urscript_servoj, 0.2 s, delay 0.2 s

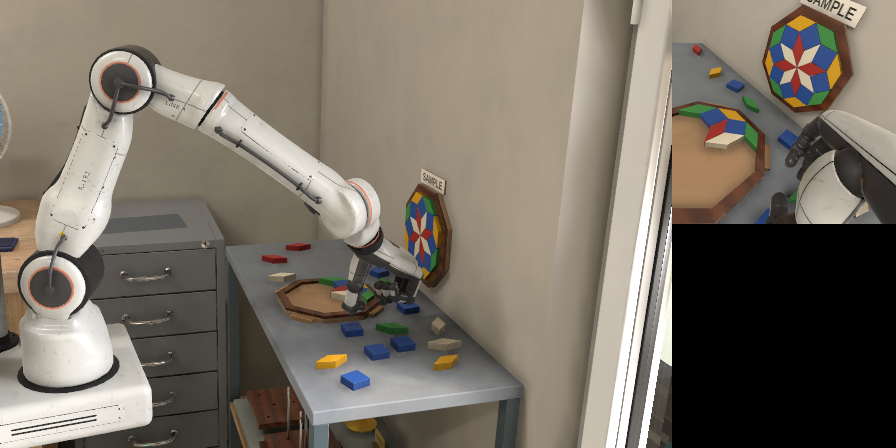R joints 22 14 111 38 49 -81, 619 -68 35, -5 22 -97, 96 27 1, 24, tips 23 35 154, 24 98 156, 9 61 105, -14 57 93, -31 55 83. Torso joints 413. Base. Camera -21 -1311 618, 39 87 -28, 92 -40 3
servoj([0.3835, 0.2497, 1.9308, 0.6665, 0.8470, -1.4161])
rq_move(210)
set_thumb([0.023, 0.035, 0.154])
set_index([0.024, 0.098, 0.156])
set_middle([0.009, 0.061, 0.105])
set_ring([-0.014, 0.057, 0.093])
set_little([-0.031, 0.055, 0.083])
set_torso([0.413])
set_base([0.000, 0.000, 0.0000])

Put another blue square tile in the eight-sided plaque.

servoj([0.4929, 0.2460, 1.9349, 0.6749, 0.7195, -1.2556])
rq_move(211)
set_ring([-0.014, 0.057, 0.094])
set_little([-0.030, 0.055, 0.085])
set_base([0.000, 0.000, -0.0001])
